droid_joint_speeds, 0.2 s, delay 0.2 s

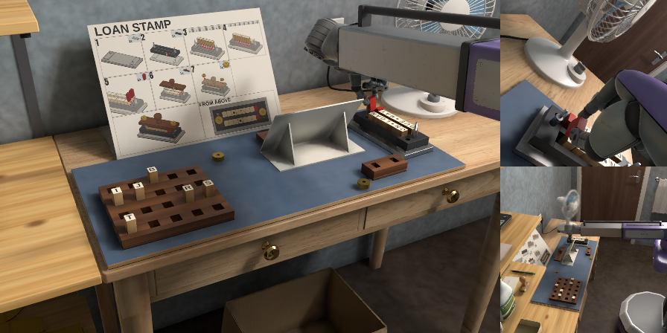R joints -3 82 281 -52 -82 94, 836 -111 97, 3 -25 -97, 12 -96 25, 0, tips 15 37 122, 15 65 123, 7 32 70, -8 29 64, -17 31 57. Torso joints 635. Base. Camera -113 588 566, 80 -33 -50, -38 -93 1

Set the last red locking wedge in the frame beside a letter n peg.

[0.04, 0.00, 0.000, 0.17, 0.05, -0.04, 1.00, 0.000, 0.000, 0.000, 0.000, 0.000, 0.000, 0.000, 0.000, 0.000, 0.000, 0.000, 0.000, 0.000, 0.000, 0.000, 0.000, 0.000, 0.000, 0.00]
